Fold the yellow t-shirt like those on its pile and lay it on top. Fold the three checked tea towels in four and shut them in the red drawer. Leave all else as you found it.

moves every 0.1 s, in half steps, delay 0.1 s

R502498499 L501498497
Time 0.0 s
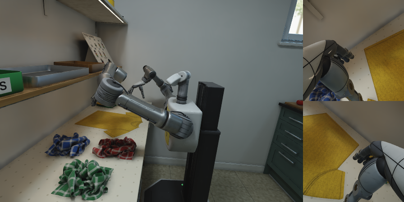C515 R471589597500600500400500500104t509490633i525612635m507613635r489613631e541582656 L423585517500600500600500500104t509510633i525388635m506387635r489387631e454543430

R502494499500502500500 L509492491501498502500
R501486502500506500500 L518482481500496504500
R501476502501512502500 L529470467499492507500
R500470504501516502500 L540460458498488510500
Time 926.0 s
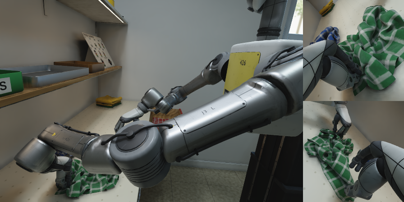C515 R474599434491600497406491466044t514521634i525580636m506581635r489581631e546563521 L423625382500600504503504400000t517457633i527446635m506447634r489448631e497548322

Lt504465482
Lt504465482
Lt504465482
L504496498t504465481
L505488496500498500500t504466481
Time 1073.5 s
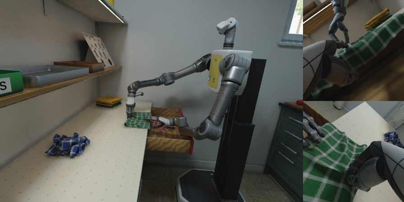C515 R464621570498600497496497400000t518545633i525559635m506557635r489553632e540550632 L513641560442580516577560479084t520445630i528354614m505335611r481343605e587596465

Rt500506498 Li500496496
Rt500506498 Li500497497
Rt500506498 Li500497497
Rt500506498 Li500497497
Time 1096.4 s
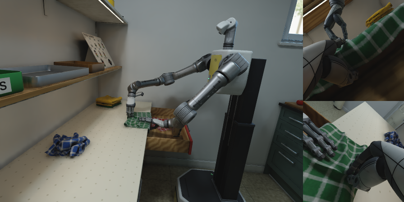C515 R464621570498600497496497400000t518545633i525559635m506557635r489553632e540551632 L501645560441579516577561479089t520445629i529345605m505335610r481343605e551576472

Rt500506498 L495496498
Rt500506498 L497498499
Rt500506498 L497498499
Rt500506498
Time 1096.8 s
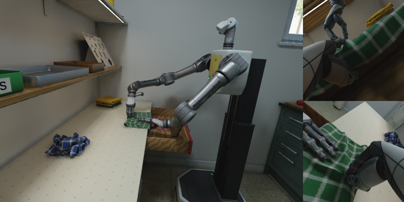C515 R464621570498600497496497400000t518545633i525559635m506557635r489553632e540551632 L500645560441579516576561479089t520445629i529345605m505335610r481343605e551576472

Rt500506498
Rt500506498
Rt500506498
Rt500506498
Rt500506498 Lt503486492
Rt500506498 Lt503485491
Rt500506498 Lt503487492
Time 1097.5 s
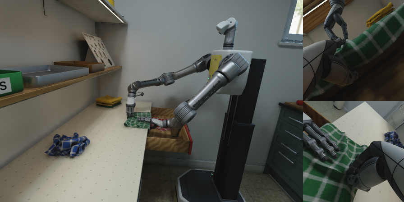C515 R464621570498600497496497400000t518545633i525559635m506557635r489553632e540551632 L499645560441579516576561480086t520442628i529345605m505335610r481343605e551576472

Rt500506498 Lt502493494
Rt500506498
Rt500506498
Rt500506498
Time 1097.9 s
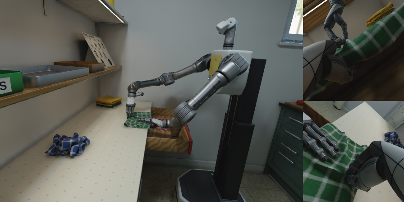C515 R464621570498600497496497400000t518545633i525559635m506557635r489553632e540551632 L499645560441579516576561480071t524428618i529345605m505335610r481343605e551576472

Rt500506498
Rt500506498
Rt500506498
Rt500506498
Rt500506498
Rt500506498
Rt500506498 Lt497515510
Rt500506498
Rt500506498 Lt497513509
Rt500506498 Lt498507505
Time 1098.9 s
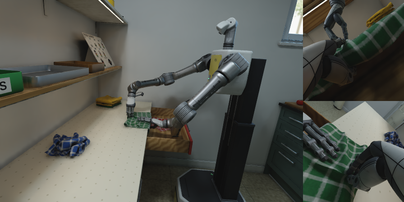C515 R464621570498600497496497400000t518545633i525559635m506557635r489553632e540551632 L499645560441579516576561480082t521438625i529345605m505335610r481343605e551576472

Rt500506498
Rt500506498
Rt500506498
Rt500506498
Rt500506498
Rt500506498 Lt500500499
Rt500506498
Rt500506498
Rt500506498
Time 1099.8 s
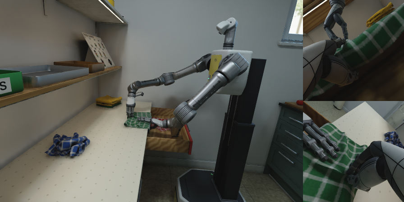C515 R464621570498600497496497400000t518545633i525559635m506557635r489553632e540551632 L499645560441579516576561480089t520445629i529345605m505335610r481343605e551576472

Rt500506498
Rt500506498 L504498500
Rt500506498 L509498500
Rt500506498 L511498499
Rt500506498 L513498499
Rt500506498 L513498499499502498500
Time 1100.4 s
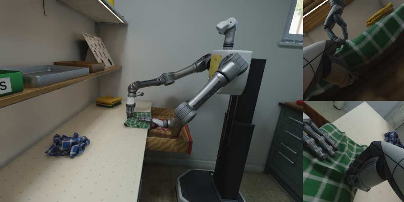C515 R464621570498600497496497400000t518545633i525559635m506557635r489553632e540551632 L501645560441579516576561480089t520445629i529345605m505335610r481343605e551576472

Rt500506498 L513498499
Rt500506498 L513498499499500498500
Rt500506498 L515498500e496498502
Rt500506498 L515496500499500498500
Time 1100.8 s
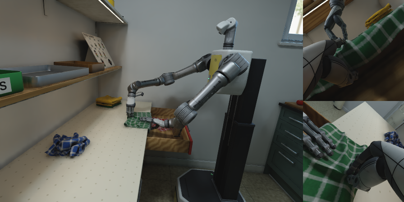C515 R464621570498600497496497400000t518545633i525559635m506557635r489553632e540551632 L503645560442580516577560479089t520445629i529345605m505335610r481343605e552577471

Rt500506498 L513496500
Rt500506498 L513498499
Rt500506498 L513498500501500497500
R500496500t500506498 L513496500
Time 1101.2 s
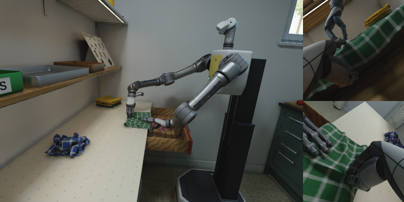C515 R464621570498600497496497400000t518545633i525559635m506557635r489553632e540551633 L506645560442580515577560478089t520445629i529345605m505335610r481343605e552577470

R497496499t500506498 L513494499
R493496499t500506498 L513494499
R491496500t500506498 L513494499
R488496499t500506498 L513492499499500498500
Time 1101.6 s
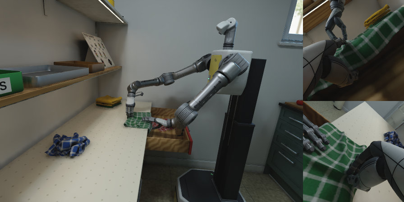C515 R463621570498600497496497400000t518545633i525559635m506557635r489553632e539550631 L508644560443581516578559479089t520445629i529345605m505335610r481343605e552577469

R487496500t500506498 L512492497
R488496499t500506498 L510492498
Rt500506498
Rt500506498
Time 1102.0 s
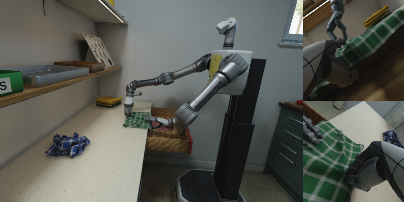C515 R460621570498600497496497400000t518545633i525559635m506557635r489553632e537549628 L511642560444582516579558478089t520445629i529345605m505335610r481343605e553577468

Rt500506498
Rt500506498
Rt500506498
Rt500506498 L502498499
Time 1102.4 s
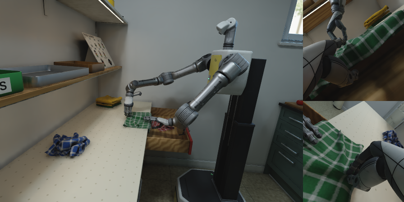C515 R460621570498600497496497400000t518545633i525559635m506557635r489553632e537549628 L511642560444582515579558478089t520445629i529345605m505335610r481343605e553577468

Rt500506498
Rt500506498
Rt500506498
Rt500506498
Rt500506498 L499502498501500502500
Rt500506498 L496508500502500504500
Rt500506498 L491512500501500506500
